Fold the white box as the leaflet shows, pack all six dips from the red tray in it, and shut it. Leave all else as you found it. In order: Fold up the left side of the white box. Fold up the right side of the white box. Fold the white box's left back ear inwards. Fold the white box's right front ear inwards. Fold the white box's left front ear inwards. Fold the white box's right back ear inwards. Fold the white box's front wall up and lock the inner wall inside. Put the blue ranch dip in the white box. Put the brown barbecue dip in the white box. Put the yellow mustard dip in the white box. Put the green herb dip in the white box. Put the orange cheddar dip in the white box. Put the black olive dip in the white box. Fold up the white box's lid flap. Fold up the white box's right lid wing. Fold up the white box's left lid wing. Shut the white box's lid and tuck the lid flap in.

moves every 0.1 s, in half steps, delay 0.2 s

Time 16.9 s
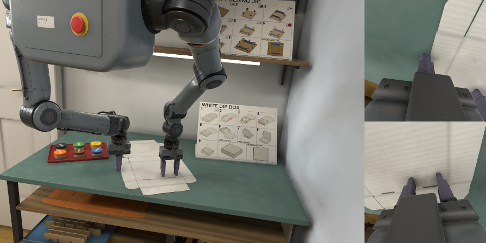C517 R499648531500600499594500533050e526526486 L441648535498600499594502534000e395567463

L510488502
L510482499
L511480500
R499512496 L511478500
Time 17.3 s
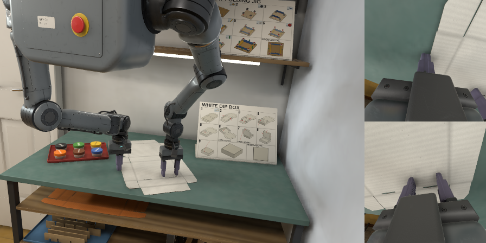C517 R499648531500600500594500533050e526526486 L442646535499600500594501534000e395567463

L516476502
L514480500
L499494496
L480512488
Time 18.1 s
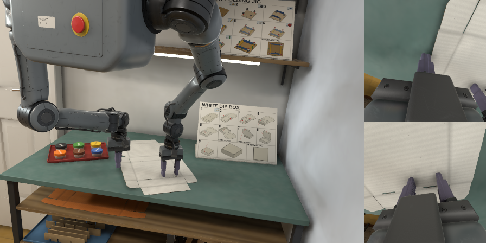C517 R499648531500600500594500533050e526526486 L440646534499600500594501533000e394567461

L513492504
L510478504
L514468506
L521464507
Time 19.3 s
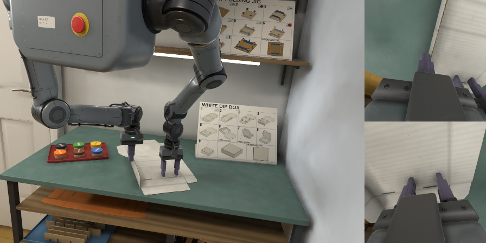C517 R499648531500600500595500533050e526526486 L458638540499600499594501533000e402566473

L520524506
L513522504
L507516502
hold
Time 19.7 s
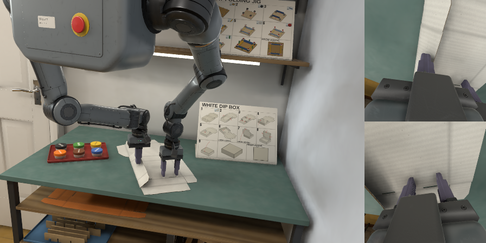C517 R499648531500600500595500533050e526526486 L463642542499600499594501533000e408565476

hold
hold
hold
hold
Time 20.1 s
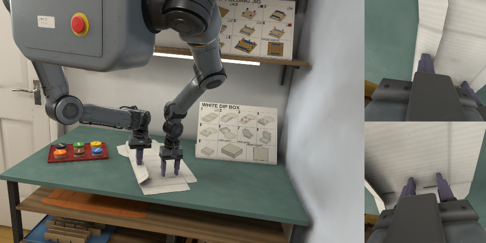C517 R499648531500600500595500533050e526526486 L463643542499600500594501533000e408564476

hold
hold
hold
R499484496
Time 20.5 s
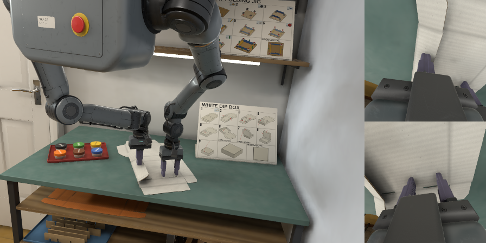C517 R499648531500600500595500533050e526526486 L463643542499600500594501533000e408564476

R499454496
R504422501
R510410504500500500460
R534428523500500500460e537448509
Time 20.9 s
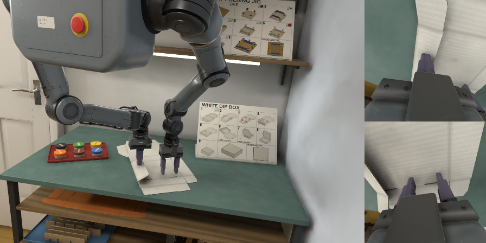C517 R499641531500600500594500533050e534520487 L463643542500600500594501533000e408565476

R560458545500500500460
R576482558
R580498559
R578512558
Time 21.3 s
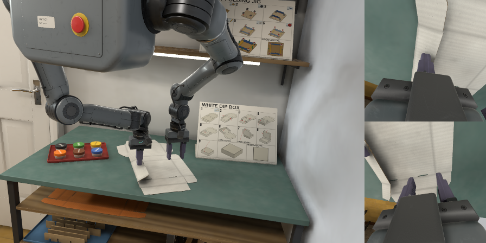C517 R511628539500600500594500533050e539512488 L463643542500600500594501533000e408564476

R571524553500500500460
R546540533500500500473
R518550513
R503534500
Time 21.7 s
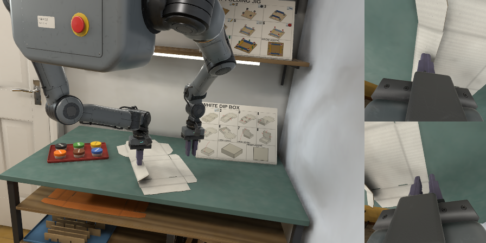C517 R525631550499600500594501533006e526519490 L463643542500600500594501533000e408564476

R499510501
hold
hold
hold
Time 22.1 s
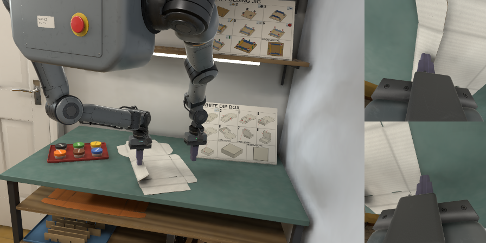C517 R526637551499600500594501533000e519523489 L464643542500600500594500533000e409564476

R501502499
R501498499 L493496496
R501488499 L485482493
R500476500 L477464491
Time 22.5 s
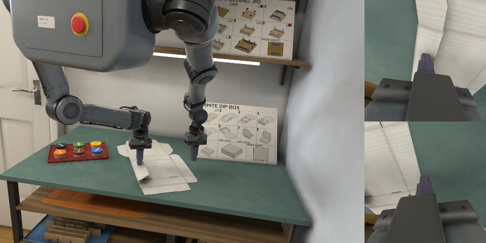C517 R525637550500600500594500533000e519523490 L463642542500600500594500534000e408565476

R500466500 L475446491
R500468500 L477440494
R501472501 L483450494
R499482499 L489468494
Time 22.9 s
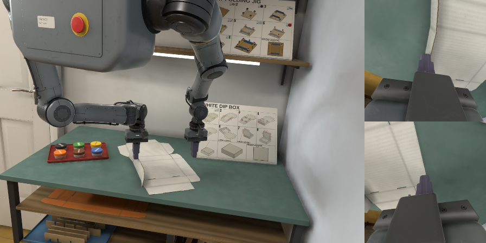C517 R526630550500600500594500533000e529517490 L458632540500600500594500533000e401566473

L494486497
R500500500 L499498499
hold
hold
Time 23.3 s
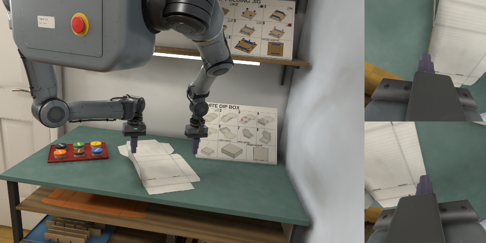C517 R526628550500600500594500533000e531515490 L457628540500600500594501533000e398566473

hold
hold
R497500500 L500502500
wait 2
L501500499
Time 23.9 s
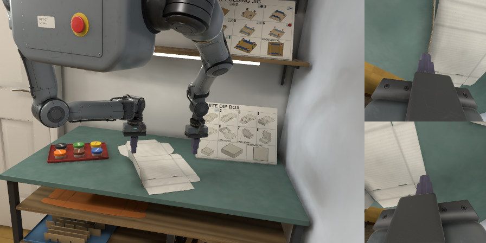C517 R525628550500600500594500533000e531515490 L457628540500600500594501533000e398566473

hold
B501500501
B507498510
L500500503 B518495527
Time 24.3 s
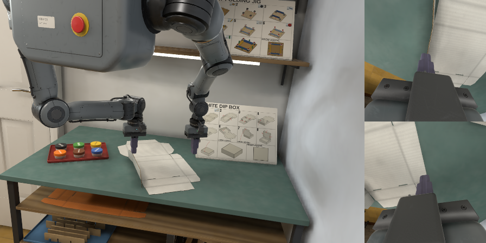C517 R525628551500600500594500533000e531515490 L457628540500600500594501533000e398566473

B529493544
B538491555
B541490559
B539490556
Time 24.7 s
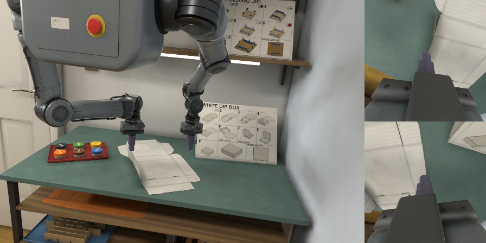C517 R517628569500600500590500544000e530515510 L451628550500600500589500545000e401566477

B532492547
B522495532
B509498514
hold
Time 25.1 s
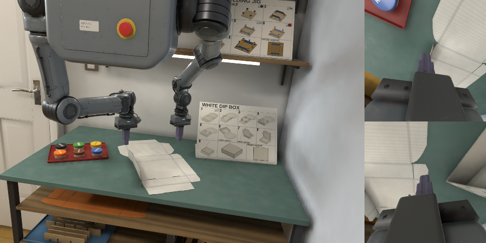C517 R505628592500600500582500557000e526515534 L442628563500600500582500557000e403566483

hold
hold
hold
hold
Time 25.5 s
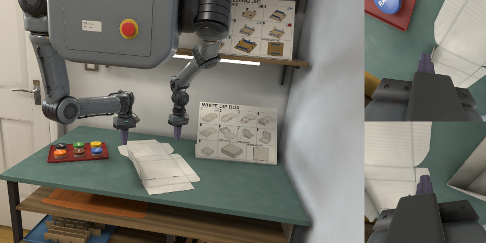C517 R505628591500600500582500557000e526515534 L442628562500600499582501557000e403566483

hold
R486500471500508500540
R472500440500514500540
R465500419500518500540
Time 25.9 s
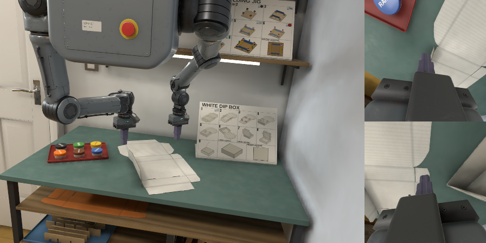C517 R503628589500600500584501555000e529515534 L442628563500600500582501557000e403566483

R456500408500522500540
R452500403500524500540e540510485
R453510407500524500540e522518486
R468544433498518501527e498536483
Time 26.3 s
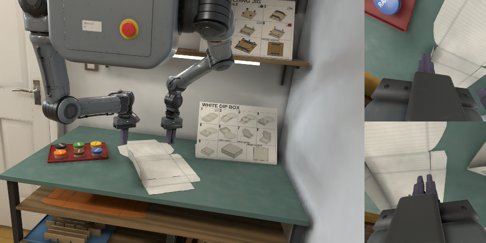C517 R494628569500600500591500541023e542516531 L442628563500600499582501557000e403566483

R483576461498510501500e474548482
R493580483e466544484
R495566496
R500550500
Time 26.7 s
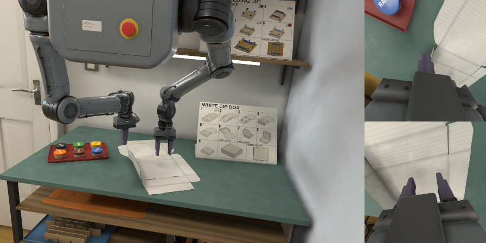C517 R489641559500600500595500532050e538525528 L442628563500600499582501557000e403566483

R500534500
R500516500
R501510502
hold
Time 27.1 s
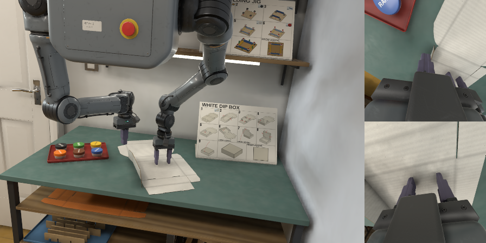C517 R489648559500600500595500532050e534529526 L442628563500600500582501557000e403566483

hold
R503510480
R504510461500502500500
R506510444498504501500
R507510437500504500500
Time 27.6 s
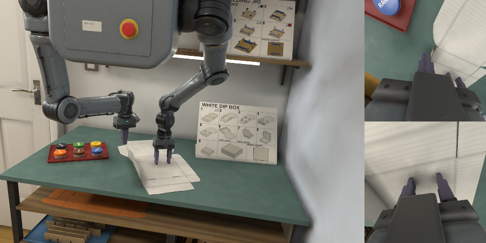C517 R490648557500600500595500532050e536529525 L442628563500600500582500557000e403566483

R506510440498504501500e527506487
R507510446497504499500e520504491
R504510470
R502510495
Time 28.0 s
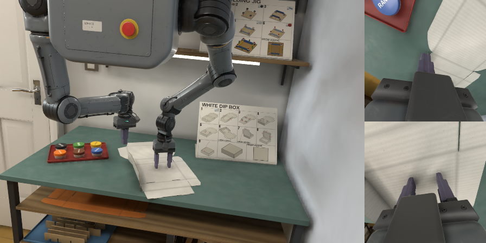C517 R491648546500600501596500529050e543530523 L442628563500600500582500557000e403566483

R501512502
hold
hold
R501488502 L508500493500502500540
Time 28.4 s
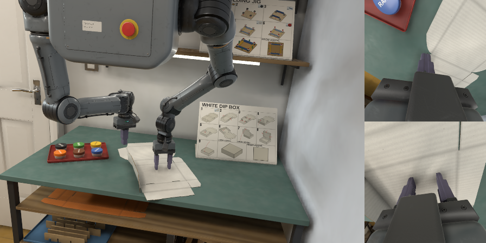C517 R491648545500600500596500528050e542530523 L442628563500600499582501557000e403566483

R501460502 L520502487500506500540
R503428501 L531504481500508500540
R508412502500500500460e539452513 L536504478500510500540
R533428498500498500460e551450506 L540504473500512500540
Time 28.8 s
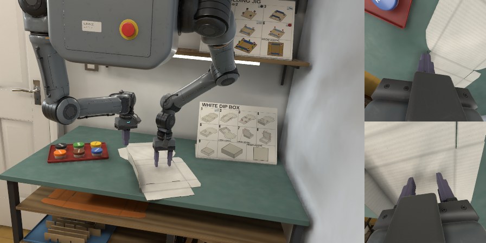C517 R491639545500600500596500528050e547526524 L446628560500600500584501554000e403567482

R561452494500498500460 L544506471500512500535
R584476491498498501500 L545508471500512500500
R592492493498496501460 L545506471500512500500
R595500494500496500468 L544506471499512498500
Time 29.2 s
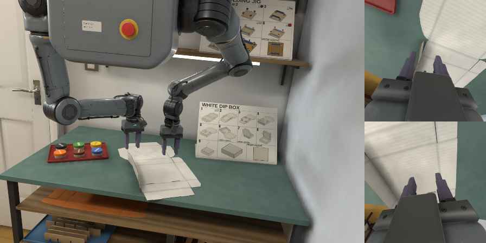C517 R503628545500600500596500529032e561517522 L455629554499600500589501546050e405566481

R593504495e560476465 L542506472499512498500
R590514494500498500500e549480469 L542504472500512500500
R579526493500496500500 L538504477502512499500
R547540495 L528504480500510500500
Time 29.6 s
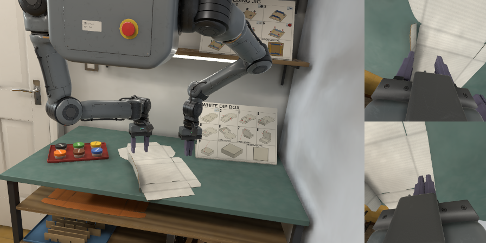C517 R523629543500600500595500532000e574513514 L465631548500600500593500538050e407566481

R517546498 L521504484500506500500
R501530502 L511502494
L504500498
R502500499
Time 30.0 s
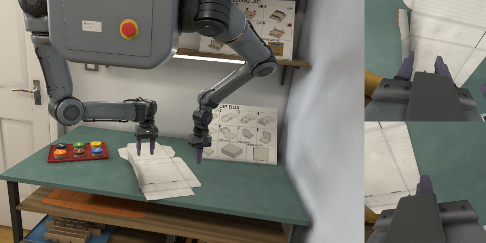C517 R530637543499600500594501533000e575516512 L470631544500600500594500533050e408566481

hold
hold
hold
R498522501 L500520500
R498544501 L500542500
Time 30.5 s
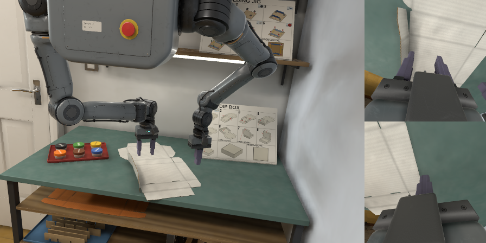C517 R530637542500600500594500533000e575516512 L470631544500600500594500533050e408566480

R497548499499500498500 L499556498
R497540499 L500558500500502500500
R497528499e484514504 L500548500
R497518499e490506503 L500534500
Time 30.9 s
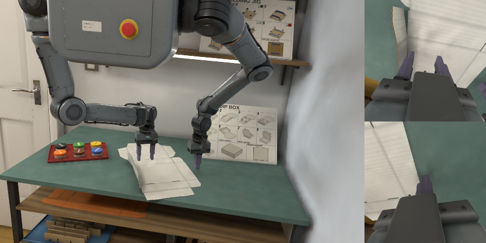C517 R529645543500600500595500533000e570522512 L470641544500600500594500533050e412566480

R495508498e494504501 L500526500
R489504497e496502500 L500522500
R485504494 L499514498
R480504493
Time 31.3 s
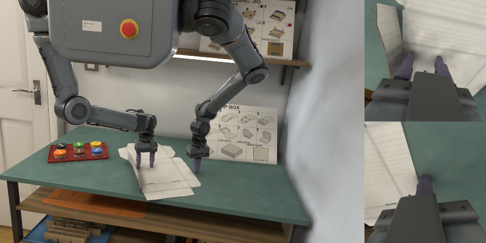C517 R529648542501600500595499533000e568523513 L470648544500600500595500532050e414565480

R480502493499500503500
R483502494
R488498495
R488494495
